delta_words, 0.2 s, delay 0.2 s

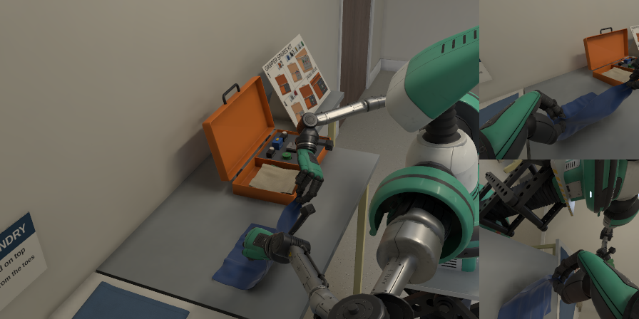R 115 897 1266, -50 80 -34, 48 -7 -87, 0, tips 16 43 122, 23 55 124, 6 54 123, -10 43 56, -22 42 51. L 12 898 1052, 14 86 48, 82 18 -55, 0, tips 17 -43 122, 23 -56 124, 6 -54 124, -10 -43 56, -22 -42 51. Base. Camera 1838, -3 51 86, 100 6 0

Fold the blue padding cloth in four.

R right 21 down 24 near 10 tipaway 1t501507497i499495498m500497499r500500500l500500500 L right 22 down 25 near 10 tipnear 1 cw 1 tipright 2t500491497i499505498m500504498r500500500l500500500
